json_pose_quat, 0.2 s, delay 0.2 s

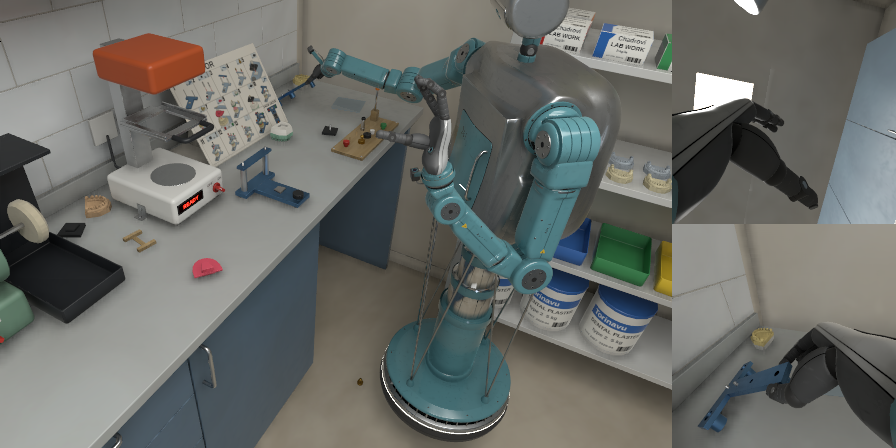R 447 -781 1021, 58 -39 -71, -56 -83 0, 16, tips 14 26 124, 15 68 125, 6 45 63. L 384 217 1345, 85 -6 52, 53 9 -84, 96, tips 15 12 123, 21 -106 124, 4 -106 125. Base. Camera 635 1023 1703, -14 -79 -60, -99 13 6
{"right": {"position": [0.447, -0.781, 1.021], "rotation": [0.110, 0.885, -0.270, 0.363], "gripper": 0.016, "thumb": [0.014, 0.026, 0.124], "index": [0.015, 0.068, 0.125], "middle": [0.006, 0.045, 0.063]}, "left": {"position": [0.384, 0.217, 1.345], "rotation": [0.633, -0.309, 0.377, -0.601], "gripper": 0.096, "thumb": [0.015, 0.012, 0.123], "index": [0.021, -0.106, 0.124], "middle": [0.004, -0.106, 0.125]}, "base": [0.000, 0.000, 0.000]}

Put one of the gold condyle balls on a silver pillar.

{"right": {"position": [0.445, -0.779, 1.055], "rotation": [0.111, 0.884, -0.269, 0.367], "gripper": 0.001, "thumb": [0.017, 0.051, 0.116], "index": [0.019, 0.044, 0.117]}}
